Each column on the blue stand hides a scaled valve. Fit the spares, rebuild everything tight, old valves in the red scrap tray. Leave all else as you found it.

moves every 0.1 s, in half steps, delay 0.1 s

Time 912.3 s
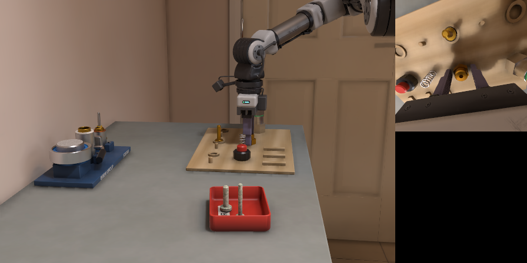C515 R530587544500600500522500597045e605495585

R500500500500500500460
R500500500500500500460
hold
R500500500500500500467
hold
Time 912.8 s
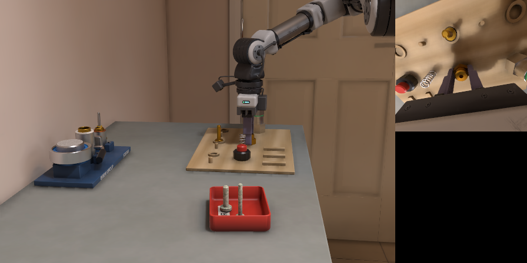C515 R530587544500600500522500597031e605495585

R500496500
R500478500
R496454500
R471432495
R440422491
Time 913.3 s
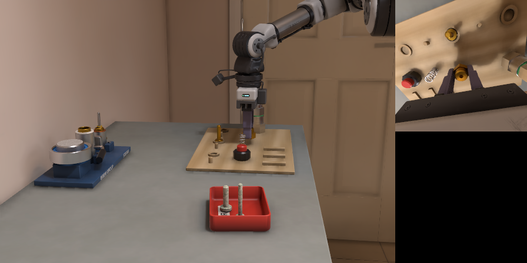C515 R530583544500600500522500597031e605493585

R410432488
R396446485
R388460484
R384468484
